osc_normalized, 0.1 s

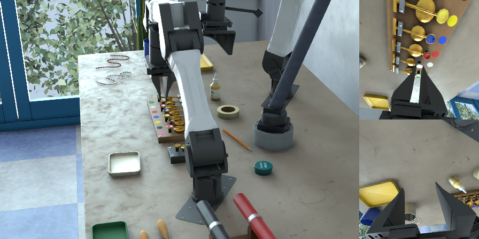R 250 -348 115, 5 5 -100, -56 83 1, 75. L 340 -67 49, 10 -13 -99, 79 61 0, 14. Camera -344 1312 705, 38 -82 -43, -91 -41 -3

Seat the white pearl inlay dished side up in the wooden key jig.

[-0.002, 0.000, 0.001, 0.000, 0.000, 0.000, -0.99, 0.012, -0.015, -0.002, -0.018, -0.014, -0.001, 0.67]
